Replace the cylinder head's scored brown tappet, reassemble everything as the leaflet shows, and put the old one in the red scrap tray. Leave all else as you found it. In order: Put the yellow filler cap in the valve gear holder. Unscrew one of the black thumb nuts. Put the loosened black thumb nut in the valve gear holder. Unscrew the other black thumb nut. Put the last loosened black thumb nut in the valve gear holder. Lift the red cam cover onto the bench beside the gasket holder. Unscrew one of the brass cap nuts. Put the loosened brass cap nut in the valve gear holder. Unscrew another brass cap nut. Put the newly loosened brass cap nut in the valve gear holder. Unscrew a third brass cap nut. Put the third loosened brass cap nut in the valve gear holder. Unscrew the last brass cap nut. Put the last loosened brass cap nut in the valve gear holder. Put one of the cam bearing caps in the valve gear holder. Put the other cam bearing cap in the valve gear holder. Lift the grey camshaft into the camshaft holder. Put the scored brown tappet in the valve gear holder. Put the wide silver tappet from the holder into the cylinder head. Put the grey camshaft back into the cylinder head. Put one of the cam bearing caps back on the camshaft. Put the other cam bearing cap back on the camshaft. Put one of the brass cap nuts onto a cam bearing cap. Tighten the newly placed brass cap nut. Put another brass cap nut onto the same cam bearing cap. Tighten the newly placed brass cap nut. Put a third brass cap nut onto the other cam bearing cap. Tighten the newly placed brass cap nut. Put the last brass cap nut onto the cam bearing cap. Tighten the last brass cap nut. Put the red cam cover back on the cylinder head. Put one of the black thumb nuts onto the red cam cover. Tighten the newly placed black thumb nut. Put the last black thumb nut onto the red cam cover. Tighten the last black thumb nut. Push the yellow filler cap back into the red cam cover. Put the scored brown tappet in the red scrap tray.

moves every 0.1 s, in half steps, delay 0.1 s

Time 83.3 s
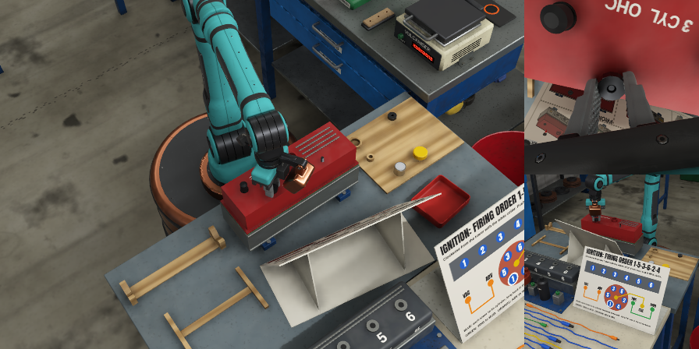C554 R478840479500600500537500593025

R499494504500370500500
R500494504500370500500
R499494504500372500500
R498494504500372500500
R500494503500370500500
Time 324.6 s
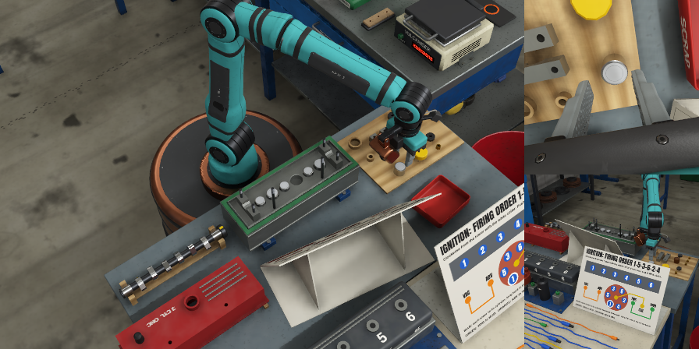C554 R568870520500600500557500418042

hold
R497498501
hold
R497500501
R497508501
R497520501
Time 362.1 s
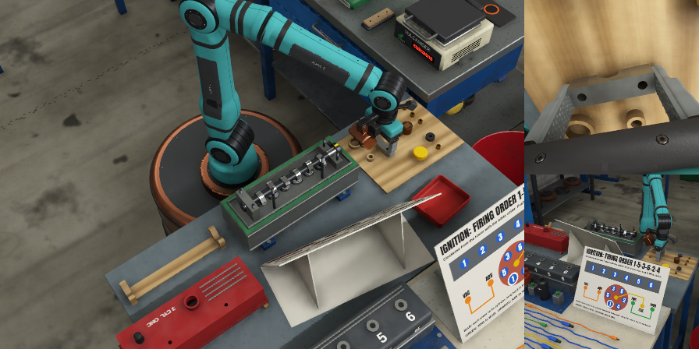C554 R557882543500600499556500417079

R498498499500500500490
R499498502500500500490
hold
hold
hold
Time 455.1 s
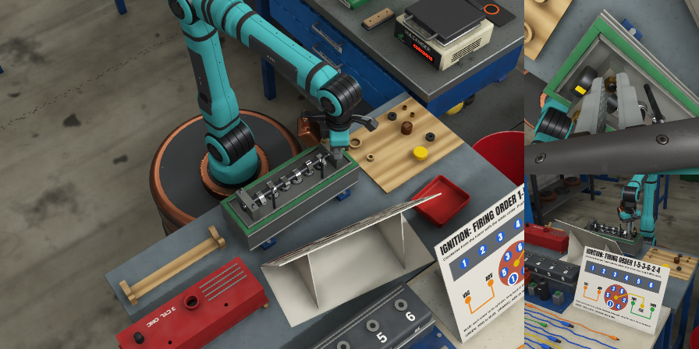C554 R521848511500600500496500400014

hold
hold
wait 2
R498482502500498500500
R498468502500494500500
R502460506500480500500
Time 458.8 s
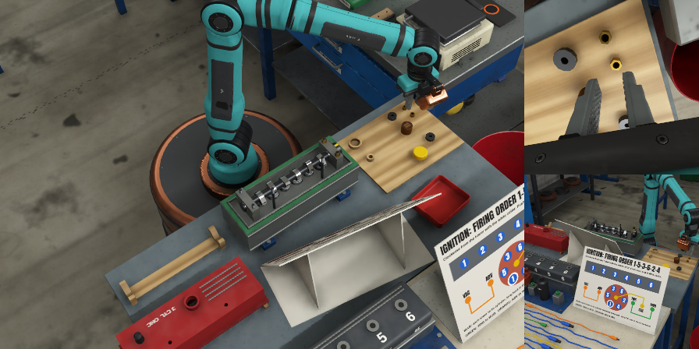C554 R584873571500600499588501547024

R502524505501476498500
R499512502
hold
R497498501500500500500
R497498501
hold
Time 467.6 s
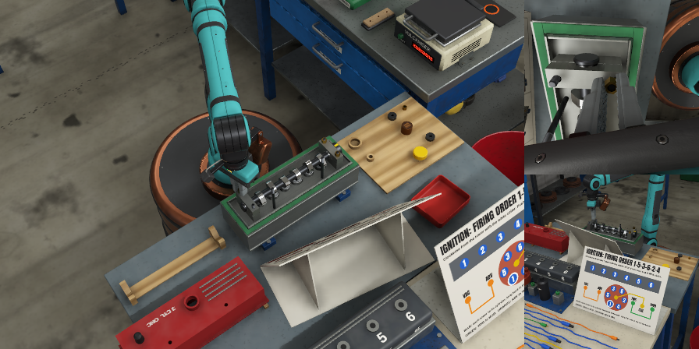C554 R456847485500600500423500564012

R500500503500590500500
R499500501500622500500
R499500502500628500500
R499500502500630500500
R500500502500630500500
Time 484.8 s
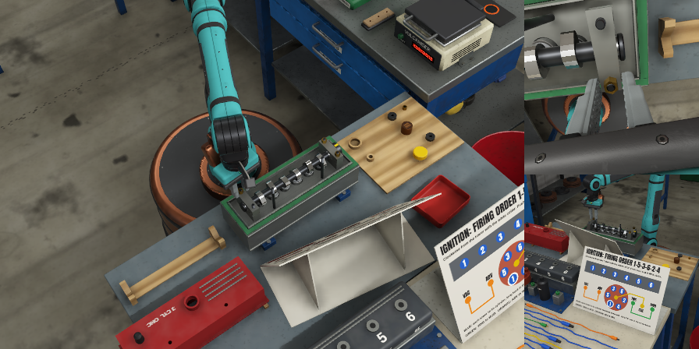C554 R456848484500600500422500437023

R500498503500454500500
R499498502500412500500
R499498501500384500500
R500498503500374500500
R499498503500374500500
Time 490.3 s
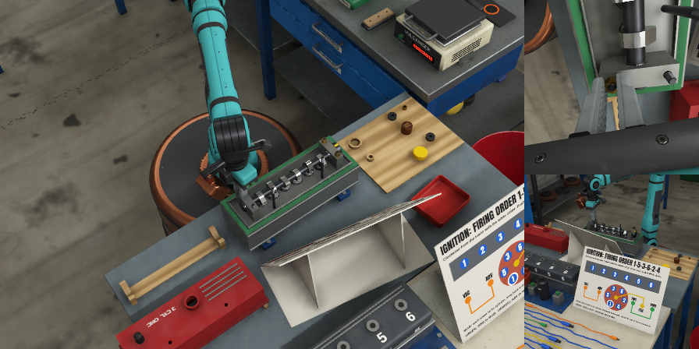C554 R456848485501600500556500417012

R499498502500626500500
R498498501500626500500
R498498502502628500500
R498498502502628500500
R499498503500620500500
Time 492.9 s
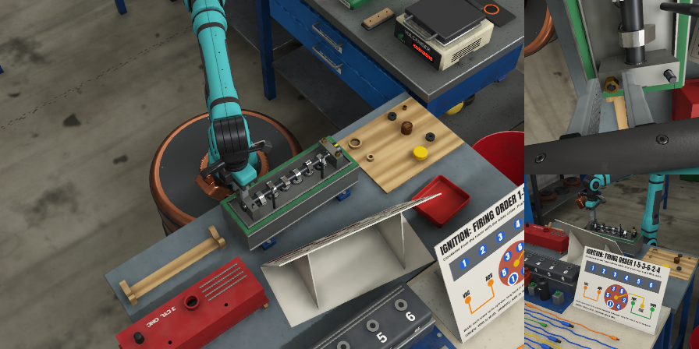C554 R456848485500600500576500435023

R499498503498372501500
R499498503498374501500
R498496502500374500500
R500498502500374498500
R500498502500372498500
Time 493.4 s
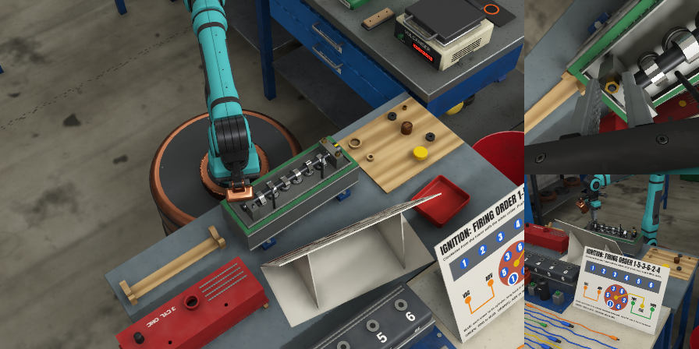C554 R456848485499600500595500530023

R499498502500374500500
R499498502500374500500
R500498503500374500500
R499498503500372500500
R501496502500372500500
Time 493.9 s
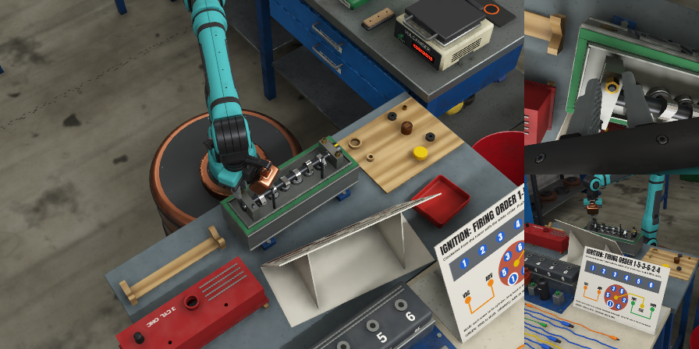C554 R456848485500600500526500597023

R500498502500374500500
R500498502500374500500
R500498502500374500500
R499498502500372500500
R499498502500380500500
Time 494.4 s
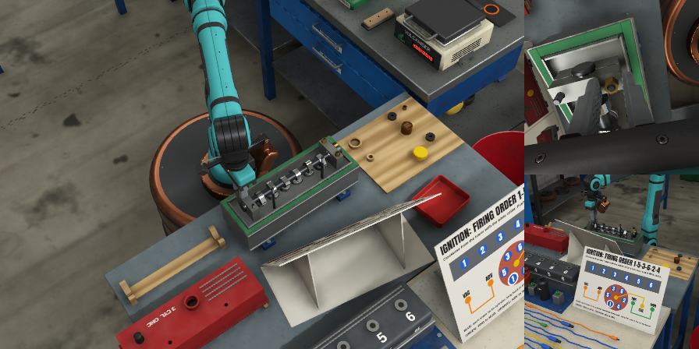C554 R456848485500600500432500573023

R498498501500418500500
R499498503500460500500
hold
R501498502500500500477
hold
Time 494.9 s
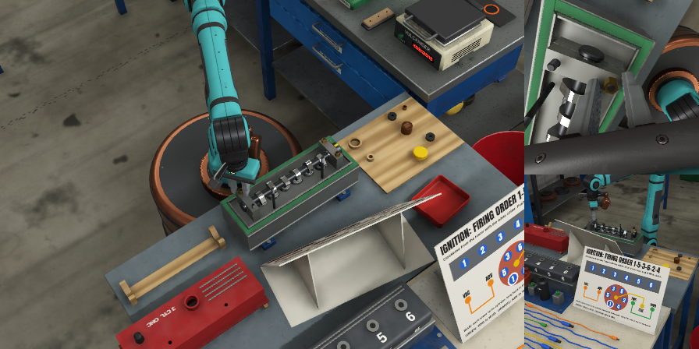C554 R456848485500600500406500534023

hold
hold
R499498503500508500500
R499498503500546500500
R499498503500588500500
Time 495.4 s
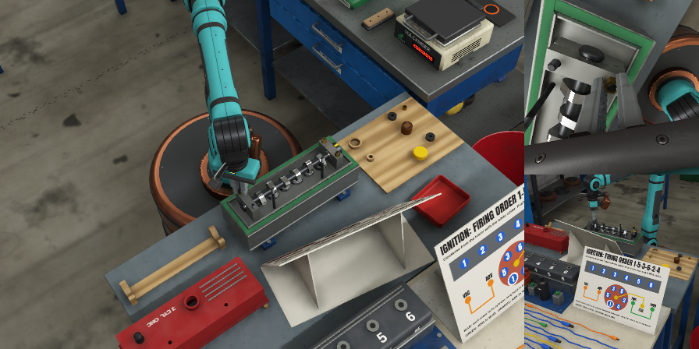C554 R456848485500600500407500536012

R499498503500618500500
R500498503500626500500
R499498501500628500500
R499498502500628500500
R499498502500630500500
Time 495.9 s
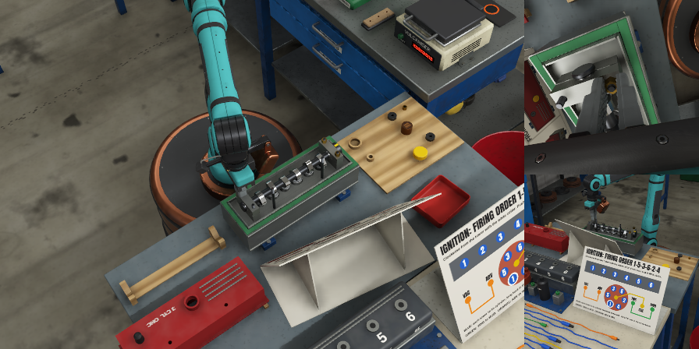C554 R456848485500600500465500594012

R500498502500630500500
R500498502500630500500
R499498502500628500500
R498498501500628500500
R498498501500630500500
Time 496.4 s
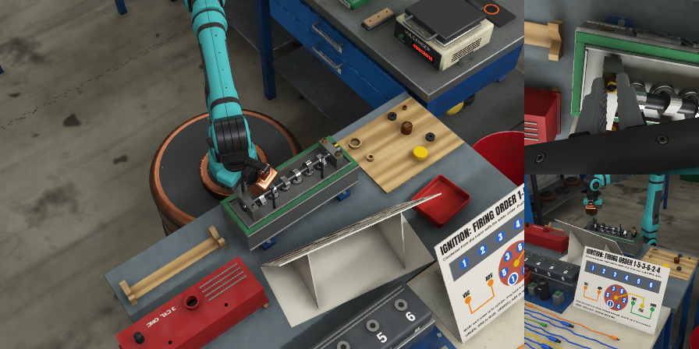C554 R456848485500600500562500578012

R499498502500630500500
R499498502500630500500
R499498502500628500500
R500498502500628500500
R498498502500628500500
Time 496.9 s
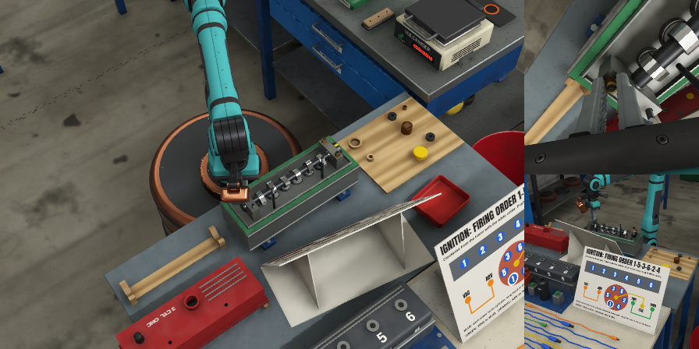C554 R456848485500600500599500488012

R498498501500630500500
R498498501501630502500
R499498501501630501500
R499498502500628500500
R499498502500626500500
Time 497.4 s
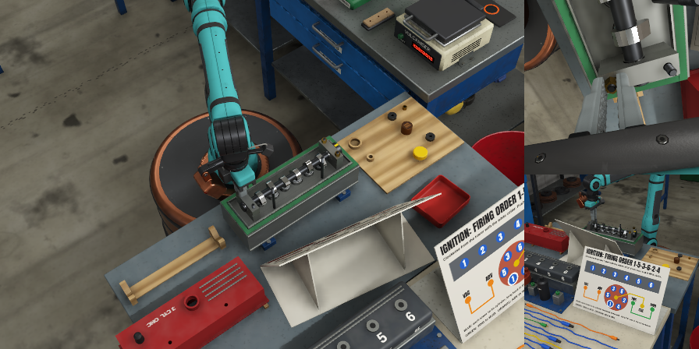C554 R456848485500600500541500409012

R498498502500616500500
R498498502500604500500
R498498502500586500500
R499498503500568500500
R498498501500542500500
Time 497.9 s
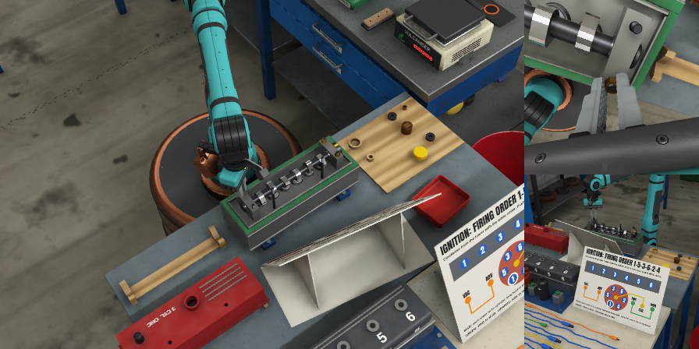C554 R456848485500600500456500410012

hold
hold
hold
R498498501500502500514
R498498501500502500512
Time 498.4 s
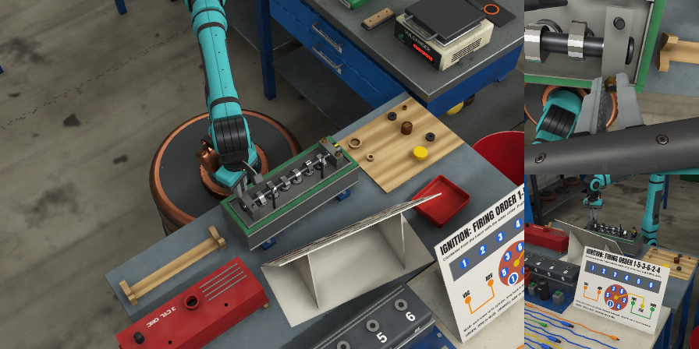C554 R456848485500600500441500419012

hold
hold
hold
hold
R500482503500498500500
R501468504500492500500
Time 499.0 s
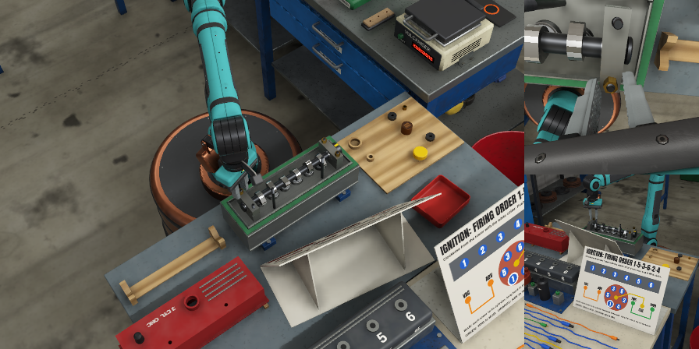C554 R456848484500600500440500420024

R505462506500480500500
R510466510500466500500
R518472517500458500500
R527474521500456500500
R537476529500456500500
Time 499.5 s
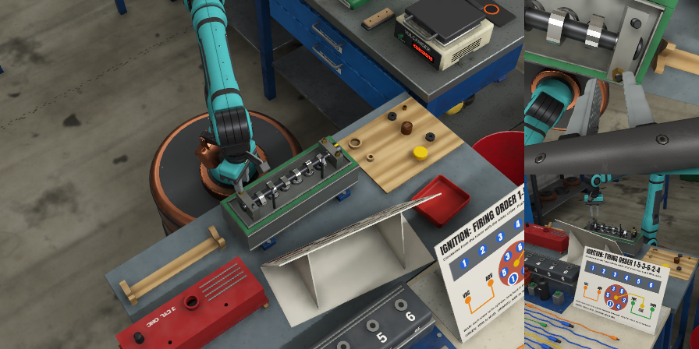C554 R458841486500600500459500409024

R543480536500454500500
R553484544500454500500
R557486547500454498500
R566488551500456498500
R570492557500456498500
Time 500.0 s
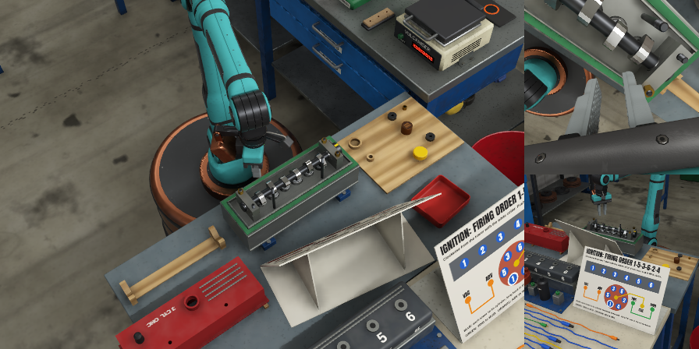C554 R470838495500600500494500400024

R578494562500454500500
R581498565500454500500
R587500568500454500500
R590502572500454498500
R594504575501454498500
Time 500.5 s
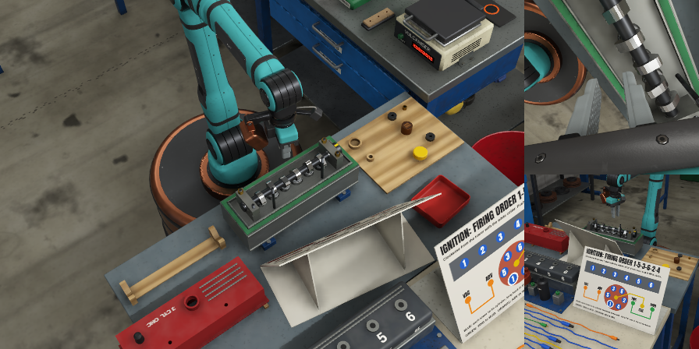C554 R488837509499600499529500404024

R596508576501454498500
R599512578501456498500
R601514580501456498500
R602516582501456498500
R602516581501454498500
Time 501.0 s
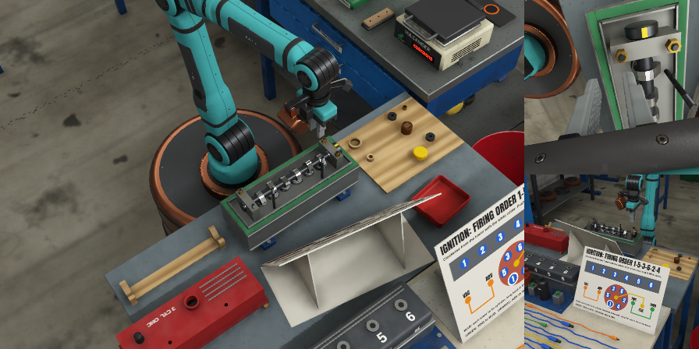C554 R513840528499600499564500423024

R603520580501454498500
R603522580501454499500
R602524581501454499500
R601526579502454499500
R598528577502454499500
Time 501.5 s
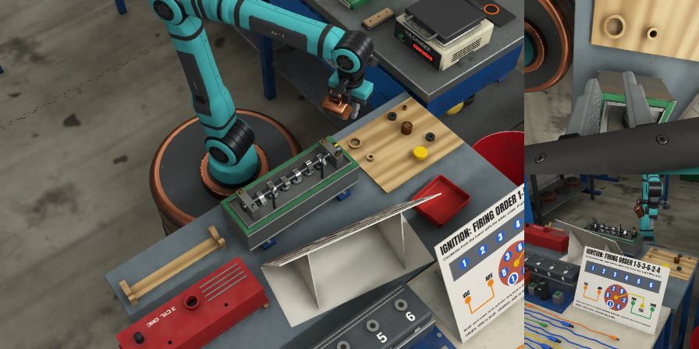C554 R534845544499600499586500448024

R595530575502456499500
R592532574502456499500
R589534571502456499500
R584536564501454498500
R579538560502454498500
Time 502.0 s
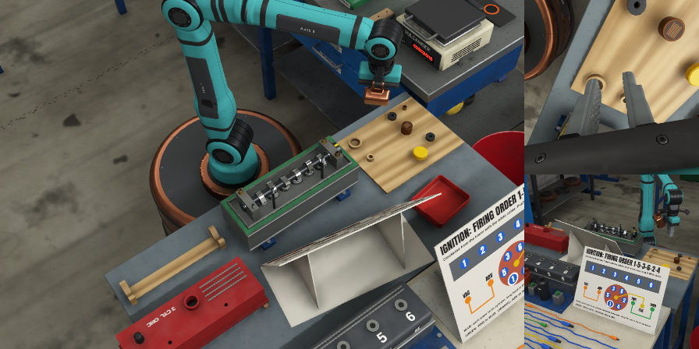C554 R555852561499600499598501482024

R573538558502454498500
R568542553502456498500
R562544548502456498500
R555546542502456500500
R546546535500454500500
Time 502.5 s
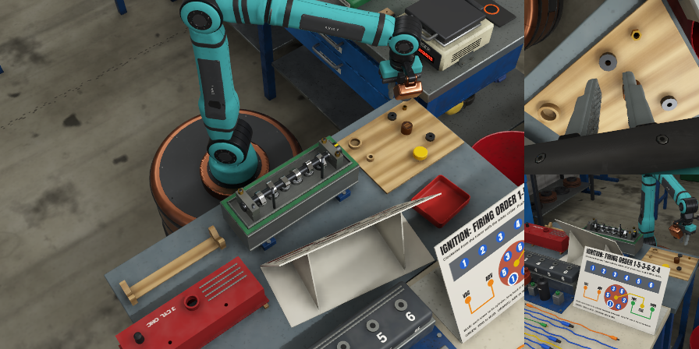C554 R573863574500600500598500521024

R537546528500454498500
R527546523501456498500
R519546518501458498500
R511540510500466500500
R504530505501476498500
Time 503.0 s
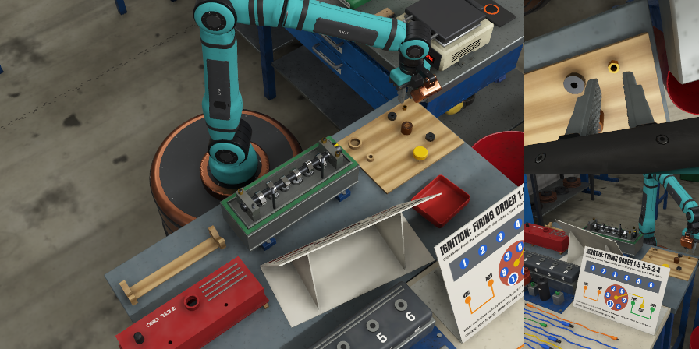C554 R579874579500600500585500553024

R499518502501488498500
hold
R497500501500498500500
hold
hold
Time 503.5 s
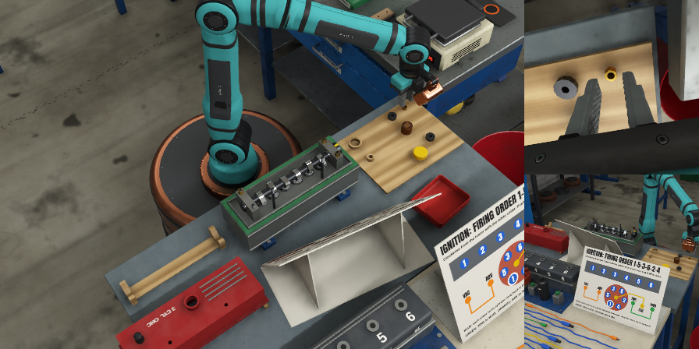C554 R580876579500600500582500558024

hold
R497496500
hold
R496494499
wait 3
R497510500500504500500
R497520500500506500500
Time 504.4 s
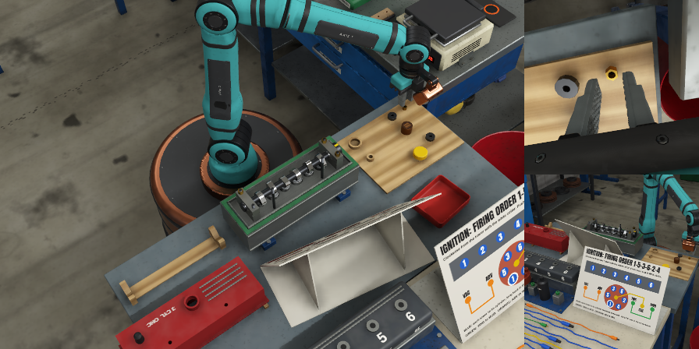C554 R579876579500600500582500558024

R498530499
R498530499
R497524501
R497514501
R497504501
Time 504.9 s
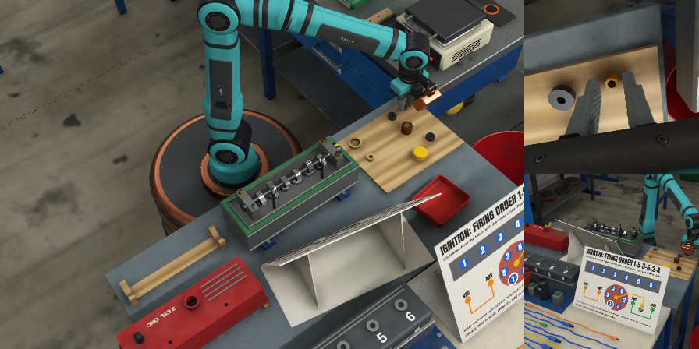C554 R579882579500600500583500556024

hold
hold
R497498501500502500476
hold
hold
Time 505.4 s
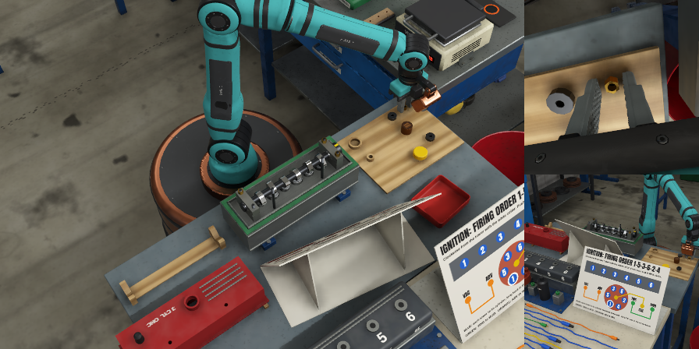C554 R579883579500600500583500555023

hold
hold
hold
R497484501500494500500
R495470497500488500500
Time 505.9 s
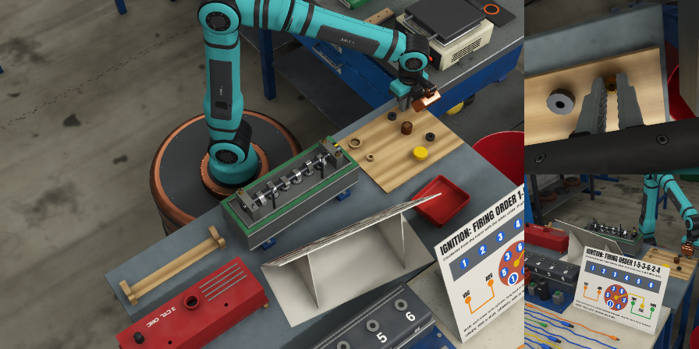C554 R579883579500600500584500555012

R486454488498476499500
R473442479500466500500
R457434464500458500500
R443428450500456500500
R431428439500458500500
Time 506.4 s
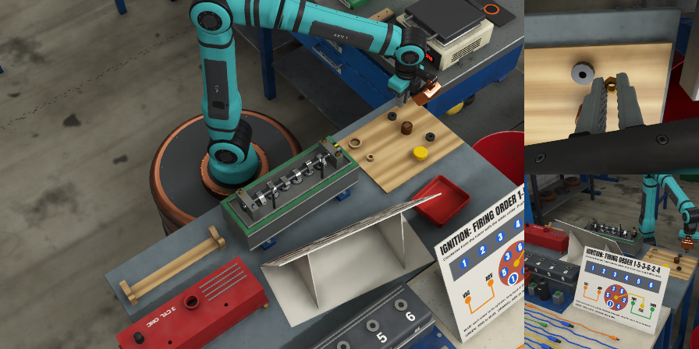C554 R574872574500600500568500573012

R423430429500460500500
R416436426500462500500
R413438423500464500500
R413442421498466501500
R411446422498468501500
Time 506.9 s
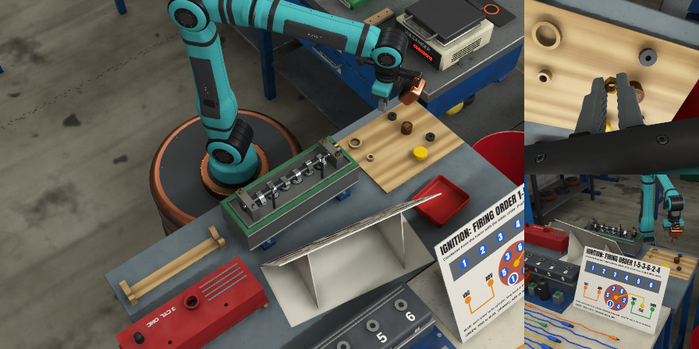C554 R557857558501600501543499590012

R410450419498470501500
R409452419498470501500
R408454418498470501500
R409456417499470502500
R408458418498472502500
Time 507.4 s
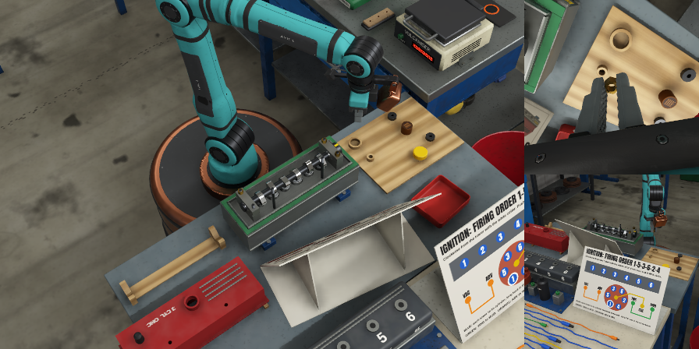C554 R537846539501600501519499598012

R409460416498472502500
R407462417498472500500
R407464415498472500500
R407466415498472502500
R407468415498470502500
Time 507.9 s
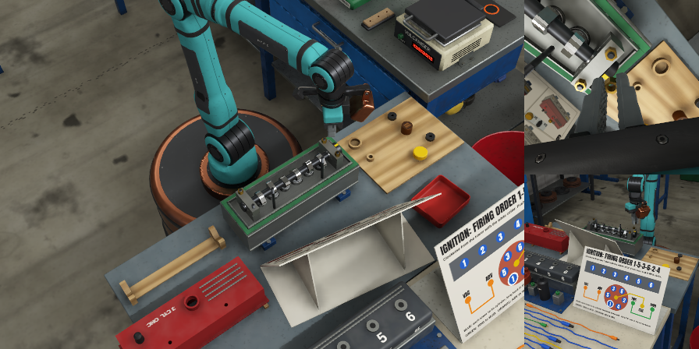C554 R516838520501600501497500600012

R407472415498470502500
R404474416498470502500
R404476414498468502500
R406480413500468502500
R405486411499466504500
